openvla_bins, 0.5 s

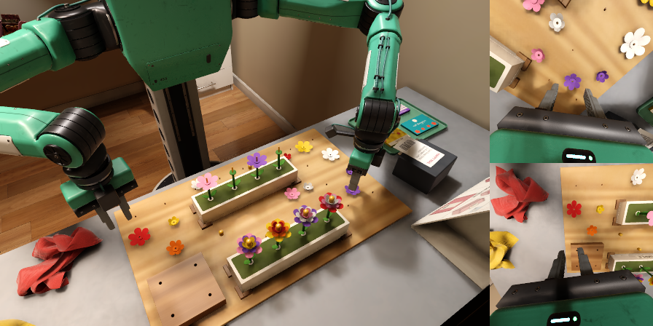R -251 109 626, 4 71 70, 79 -46 41, 25. L 302 42 855, 4 71 71, 51 -62 59, 52. Base. Camera 709, -5 -71 -70

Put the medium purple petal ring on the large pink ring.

128 128 128 128 128 128 58 129 135 138 127 127 128 120 128 128 128
